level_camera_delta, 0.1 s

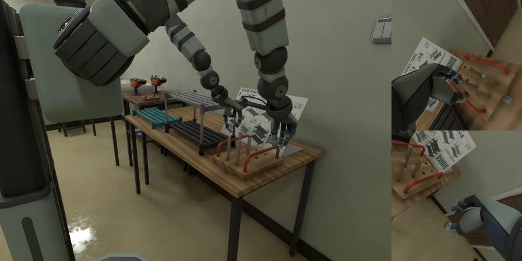R 249 245 592, -1 100 -1, 77 1 64, 29, tips 13 18 104, 20 60 105, 5 60 105, -8 34 55. L 147 260 818, 0 100 -1, -94 0 -34, 28, tips 12 -19 105, 20 -59 105, 6 -60 105, -8 -34 55. Base. Camera 1147, 0 33 94, 100 -1 0

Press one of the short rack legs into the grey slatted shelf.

R500500500500500500499t500500500i500500500m500500500r500500499 L498513501500500500499t500500500i500500500m500500500r500500499
